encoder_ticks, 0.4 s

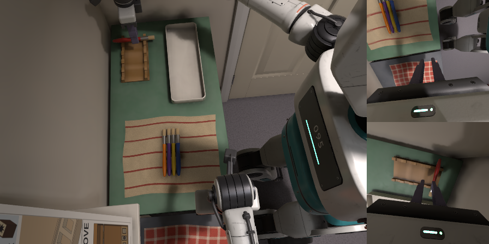R joints 86 53 -77 52 82 -95 -5, 552 -509 850, 1 -1 -100, 6 -100 1, 24. L joints 99 34 -87 122 100 -93 -4, 345 99 892, 1 0 -100, -100 4 -1, 24. Torso joints 266. Base. Camera 423 176 1674, -1 -39 -92, -99 10 -3
3026,2654,1169,2642,2979,964,1990,24,3174,2434,1055,3433,3187,994,2001,24,266,0,0,2048

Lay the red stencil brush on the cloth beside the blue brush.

3030,2595,1171,2474,2965,976,1928,24,3174,2435,1055,3433,3187,995,2000,24,266,0,0,2048
